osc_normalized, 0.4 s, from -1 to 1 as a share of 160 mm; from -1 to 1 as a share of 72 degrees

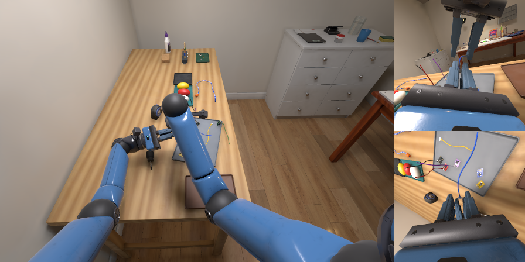R 653 -50 170, 47 -8 -88, -88 -14 -46, 27. L 665 -22 139, 8 -99 13, -88 -13 -46, 11. Camera 110 -15 707, 69 -13 -72, -18 -98 0

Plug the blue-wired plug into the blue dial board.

[0.009, -0.008, -0.016, 0.003, -0.004, 0.000, 0.43, 0.000, 0.000, 0.000, 0.000, 0.000, 0.000, 0.83]
